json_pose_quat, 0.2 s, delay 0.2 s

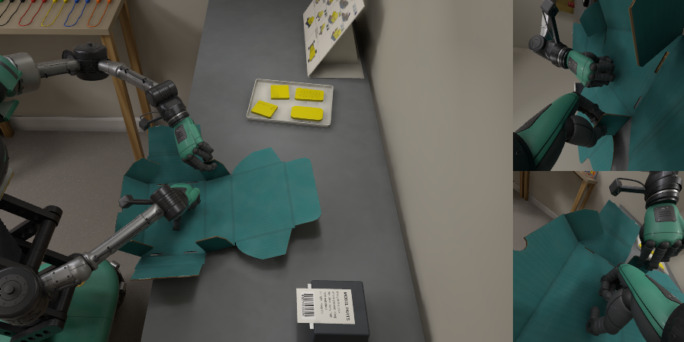R 556 6 0, -1 4 -100, 1 100 4, 7, tips 17 18 106, 20 35 72, 6 44 74, -10 40 66, -21 39 59. L 630 119 71, 67 3 -74, -4 100 0, 0, tips 17 -38 124, 28 -50 125, 8 -51 124, -10 -42 56, -22 -41 51. Base. Camera 786 -731 973, -3 68 -73, 100 3 -1
{"right": {"position": [0.556, 0.006, 0.000], "rotation": [0.003, -0.006, -1.000, -0.022], "gripper": 0.007, "thumb": [0.017, 0.018, 0.106], "index": [0.020, 0.035, 0.072], "middle": [0.006, 0.044, 0.074], "ring": [-0.010, 0.040, 0.066], "little": [-0.021, 0.039, 0.059]}, "left": {"position": [0.630, 0.119, 0.071], "rotation": [0.358, -0.022, 0.933, 0.006], "gripper": 0.000, "thumb": [0.017, -0.038, 0.124], "index": [0.028, -0.050, 0.125], "middle": [0.008, -0.051, 0.124], "ring": [-0.010, -0.042, 0.056], "little": [-0.022, -0.041, 0.051]}, "base": [0.000, 0.000, 0.000]}

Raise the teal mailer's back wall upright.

{"right": {"position": [0.556, 0.004, -0.013], "rotation": [0.008, -0.005, -1.000, -0.027], "gripper": 0.009, "thumb": [0.016, 0.015, 0.107], "ring": [-0.010, 0.040, 0.067], "little": [-0.021, 0.039, 0.060]}, "left": {"position": [0.604, 0.114, 0.061], "rotation": [0.408, -0.014, 0.913, 0.007], "thumb": [0.019, -0.068, 0.110], "index": [0.020, -0.036, 0.118], "middle": [0.005, -0.042, 0.119], "ring": [-0.010, -0.044, 0.056], "little": [-0.022, -0.042, 0.051]}, "base": [0.000, 0.000, -0.001]}
